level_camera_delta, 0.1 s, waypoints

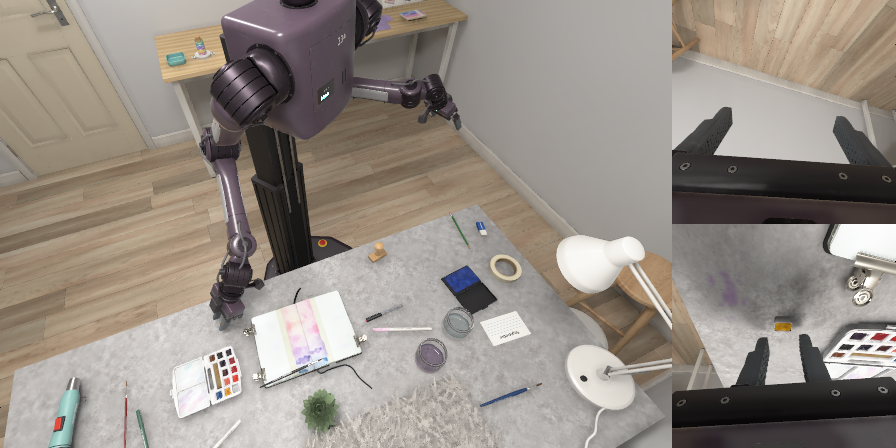R -359 988 400, -40 87 -28, 61 3 -80, 32. L 410 798 1118, 47 82 32, -61 4 79, 110. Base. Camera 1776, -1 79 61, 100 1 0

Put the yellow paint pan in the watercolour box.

R500499499507466502500 L500500500500500500500 B500501500
